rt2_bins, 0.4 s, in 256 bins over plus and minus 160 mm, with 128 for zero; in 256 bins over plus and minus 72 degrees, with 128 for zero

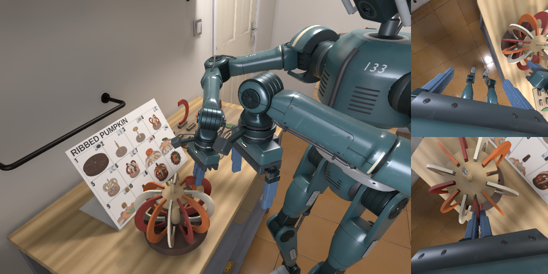R 512 -112 165, 22 2 -97, 8 -100 -1, 6. L 476 109 327, 0 0 -100, 0 -100 0, 110. Base. Camera 734 459 719, -34 -77 -54, -91 41 -1

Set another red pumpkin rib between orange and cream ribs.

0 129 126 128 128 128 128 255 128 128 128 128 128 128 0 128 128 128
